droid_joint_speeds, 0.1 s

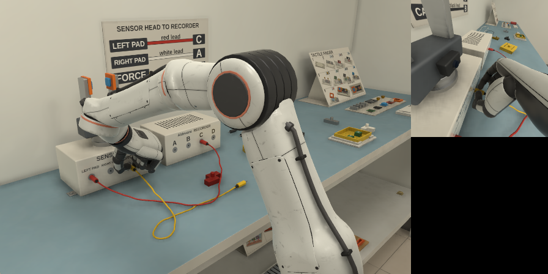R joints 9 19 93 -68 68 112, 698 -249 44, 44 -13 -89, -28 -96 0, 0, tips 25 51 155, 26 78 157, 9 64 89, -15 61 80, -32 59 72. Torso joints 356. Base. Camera 9 413 488, 51 -79 -35, -84 -54 -1

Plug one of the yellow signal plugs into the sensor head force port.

[-0.01, 0.07, -0.10, -0.04, 0.08, 0.07, 1.00, 0.000, 0.000, 0.000, 0.000, 0.000, 0.000, 0.000, 0.000, 0.000, 0.000, 0.000, 0.000, 0.000, 0.000, 0.000, 0.000, 0.000, 0.000, 0.00]
